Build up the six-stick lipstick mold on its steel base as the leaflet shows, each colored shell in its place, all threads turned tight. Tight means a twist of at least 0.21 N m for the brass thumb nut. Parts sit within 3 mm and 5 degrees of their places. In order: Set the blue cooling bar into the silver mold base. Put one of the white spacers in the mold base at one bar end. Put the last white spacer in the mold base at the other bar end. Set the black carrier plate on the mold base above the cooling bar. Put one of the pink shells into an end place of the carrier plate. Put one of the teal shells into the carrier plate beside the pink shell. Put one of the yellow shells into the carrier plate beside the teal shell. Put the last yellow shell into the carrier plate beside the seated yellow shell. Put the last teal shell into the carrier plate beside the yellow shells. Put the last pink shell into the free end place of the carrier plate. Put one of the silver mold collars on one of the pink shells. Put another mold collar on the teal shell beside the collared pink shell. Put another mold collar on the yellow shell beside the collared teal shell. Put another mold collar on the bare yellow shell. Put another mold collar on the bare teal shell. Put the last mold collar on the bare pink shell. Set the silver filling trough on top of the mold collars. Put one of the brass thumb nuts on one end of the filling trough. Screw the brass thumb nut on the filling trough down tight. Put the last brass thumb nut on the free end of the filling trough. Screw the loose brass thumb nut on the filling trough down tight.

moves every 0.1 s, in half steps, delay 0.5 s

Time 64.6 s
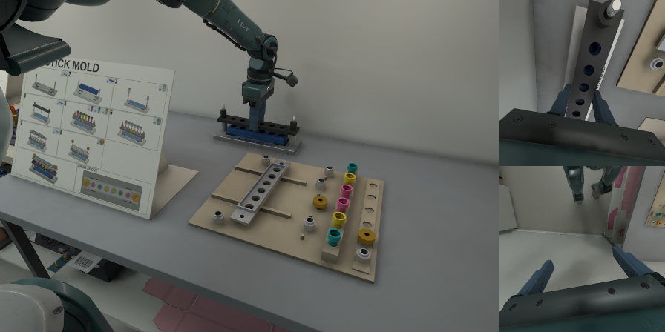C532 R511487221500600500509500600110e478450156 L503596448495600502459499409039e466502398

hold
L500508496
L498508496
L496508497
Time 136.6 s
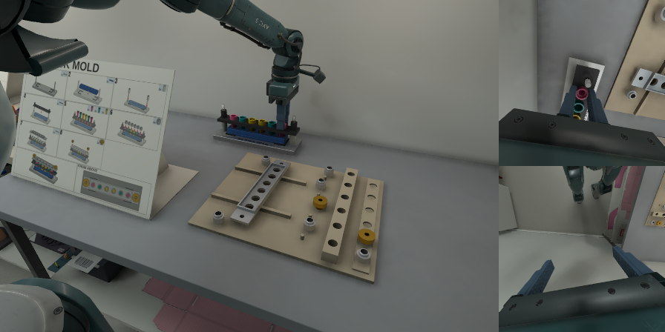C532 R511487221500600500509500600110e478450156 L521593441500600499459499409021e469504398

L502488499
L504474498
L508452494
L518440482
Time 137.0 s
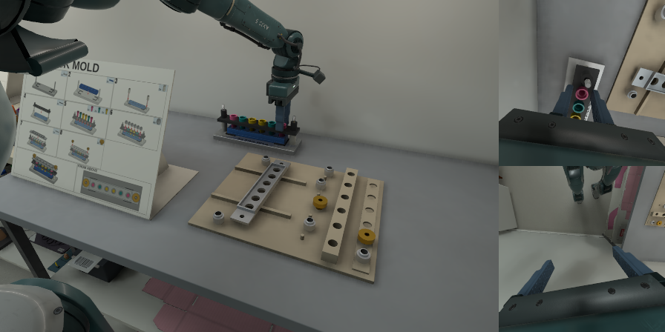C532 R511487221500600500509500600110e478450156 L521593441500600499458499409034e470504398

L544450459
L564474437
L573502423
L571516415
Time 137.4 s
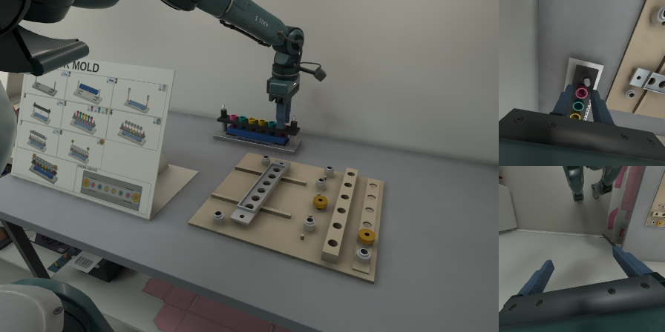C532 R511487221500600500509500600110e478450156 L521589440500600499458500409034e468501398

L559522410
L545522409e525508496
L533524413
L527526422
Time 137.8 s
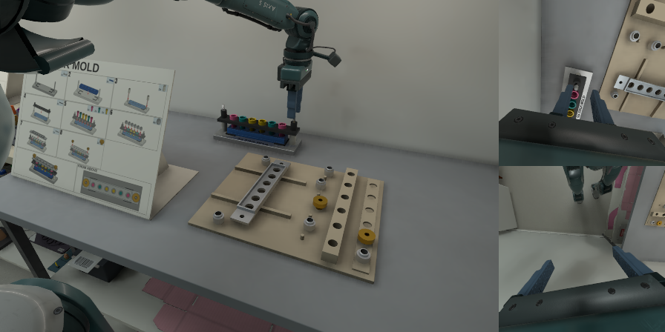C532 R511487221500600500509500600110e478450156 L529581433500600500458500409034e467500398

L517532441
L513534459
L506532477
L502524490
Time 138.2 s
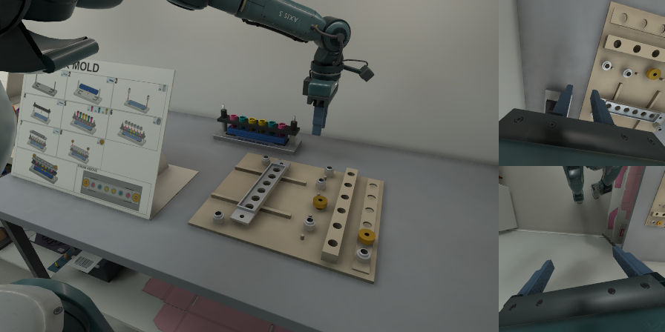C532 R511487221500600500509500600110e478449156 L542585412500600500458500409034e474503397

hold
L500504500
hold
hold
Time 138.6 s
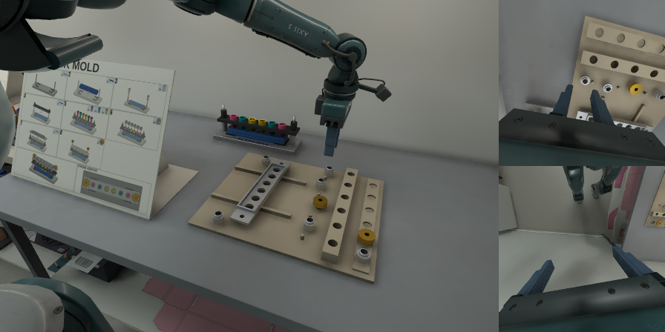C532 R511487221500600500509500600110e478449156 L545592400500600500458500409034e477506395

hold
L500514500
L501528502
L501536502
